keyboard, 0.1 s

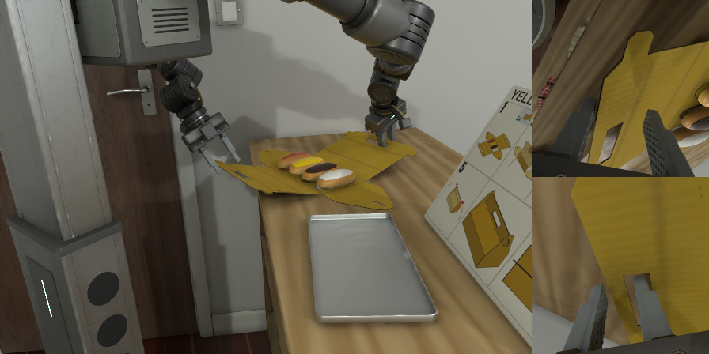R 321 364 1219, 19 85 50, -78 44 -45, 27. L -118 362 1074, 50 86 -10, 79 -41 45, 46. Base. Camera 422, -2 35 94, 100 5 0

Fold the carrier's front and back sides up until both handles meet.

R> d1 f4 w3
